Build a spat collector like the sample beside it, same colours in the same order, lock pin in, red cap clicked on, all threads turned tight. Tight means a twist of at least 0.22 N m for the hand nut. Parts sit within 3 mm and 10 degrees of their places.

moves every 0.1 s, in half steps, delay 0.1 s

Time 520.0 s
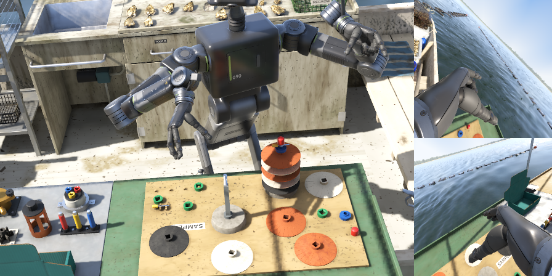C539 R468778590548567443424500435096t515488623i521606624m504606625r487607622l472604602e402790655 L607743649484523404401495516072t515512623i515395624m506456574r490460566l479461560e632795715

R500496502i495500500m501443468r501440477l505454502
Rm502452453r502440452l507436478
Ri498500500m502475459r504464447l506451454
R500498502r503491466l504479458
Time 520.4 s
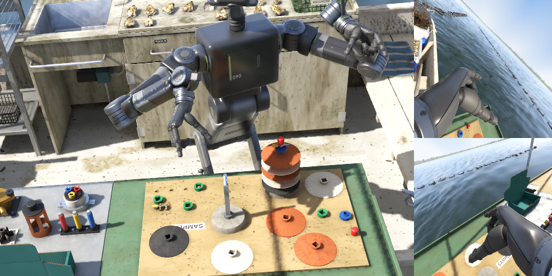C539 R468778590548567443424500436072t515488623i516604624m505546588r490542589l477547596e402790655 L608743649484523404401495516072t515512623i515395624m506456574r490460566l479461560e632795715

Rr500500487l501498479
Rm500500498r500501497l500501493
Rl500501497
Rr500500499l500501497
hold
Rl501500499
hold
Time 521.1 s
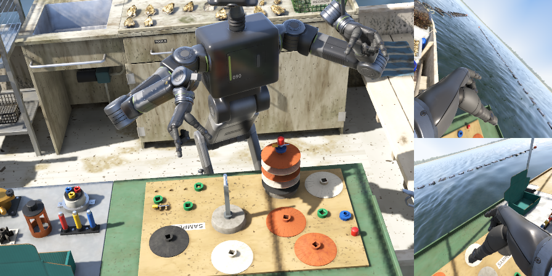C539 R468778590548567443424500435072t515488623i516605624m506543575r490540566l479539560e402790655 L608743649484523404401495516072t515512623i515395624m506456574r490460566l479461560e632795715

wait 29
R500500502
R496516501500504500500t500506501i499495501
R490536502500510500500t500511501i499489501e488506512
R480564502500516500500t500512501i500489501e480512522
R472584503500518500500t500513500i500488500e475518529
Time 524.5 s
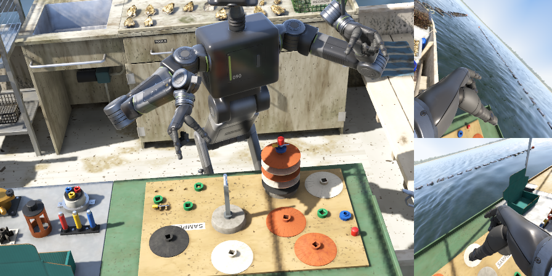C539 R467782590546567442422500438064t515493624i515600625m506543575r490540566l479539560e401791656 L608743649484523404401495516072t515512623i515395624m506456574r490460566l479461560e632795715

R465602507500522500500t500513500i500487500e468522536
R459604510500522500500t500513500i500487500
R457608510500524500500t500514500i500487500
R457610508500524502500t500506500i500495500
